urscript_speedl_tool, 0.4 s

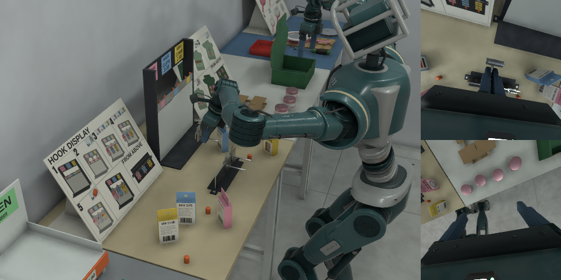R 388 751 1943, -5 100 3, 53 0 85, 110. L -11 896 1497, -31 94 13, 37 0 93, 4. Base. Camera 1056, 0 52 86, 100 -1 0

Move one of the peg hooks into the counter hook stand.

speedl(in_tool([0.000, 0.000, 0.000, 0.00, 0.00, 0.00]), a=5) # right
rq_move(0) # right
speedl(in_tool([0.246, 0.074, -0.056, 0.00, 0.00, 0.00]), a=5) # left
rq_move(255) # left
set_base([0.000, 0.000, 0.000])
